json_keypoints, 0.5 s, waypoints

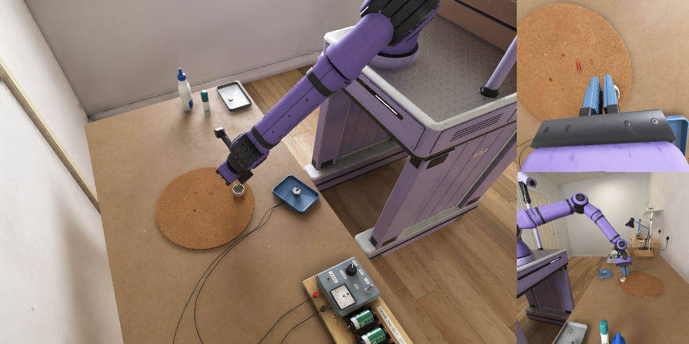R 880 95 73, 19 -44 -88, -93 -38 -1, 7. Camera 1041 682 810, -25 -59 -77, -91 42 -2
{"arm": {"points": [857.1, 147.0, 178.8, 892.3, 99.8, 73.3, 867.3, 89.6, 73.0]}}

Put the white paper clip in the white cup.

{"arm": {"points": [851.1, 153.5, 176.0, 885.0, 105.8, 70.5, 862.1, 96.4, 70.3]}}
